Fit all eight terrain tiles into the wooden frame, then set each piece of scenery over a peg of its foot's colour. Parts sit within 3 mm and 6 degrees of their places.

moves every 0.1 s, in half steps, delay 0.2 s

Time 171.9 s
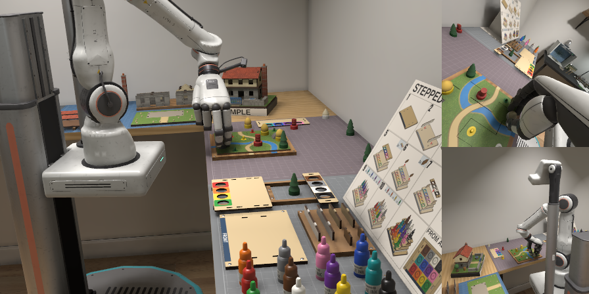C518 R498607600501600502509502400017t521545677i534582678m509585678r486560580l469560572e415482591

Rt500492500i500511500m500508500r500500504l501498504
Rt500495500r500498505l500498504
Rr500496506l501497508
Ri500502500r500498508l500499505
Rl501500505
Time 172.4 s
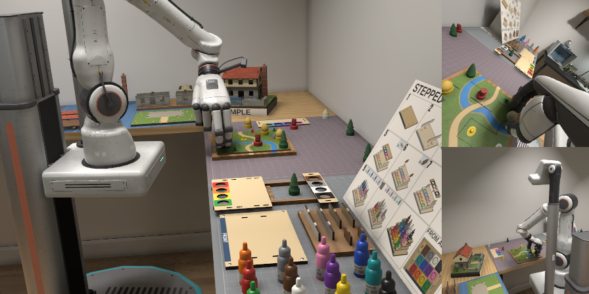C518 R498607600501600502509502400032t521538677i534592678m509592678r486559583l469558575e415482591

Rr500501505l500500502
Rr500500503l500500502
Rr500500503l500500502
Rl501500502
hold
Rl501499501
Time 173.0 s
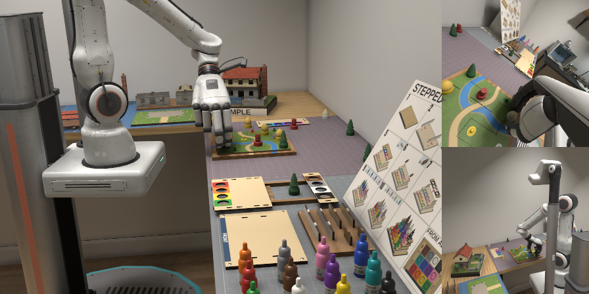C518 R498607600501600502509502400034t521538677i534594678m509594678r486557593l469557583e415482591

R499484498t500498500i500502500m500503500
R500458496l500499501
R512444476
R528448443
R545464414
R553484398
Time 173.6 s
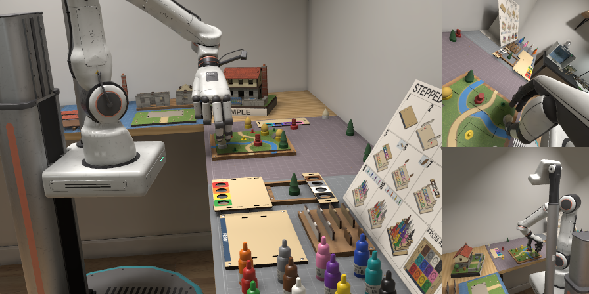C518 R498599598501600502509502400039t521536677i534596678m509597678r486557594l470555584e410482589

R556496395
R553500394
R553500394495500498500
R555500393
R557500392
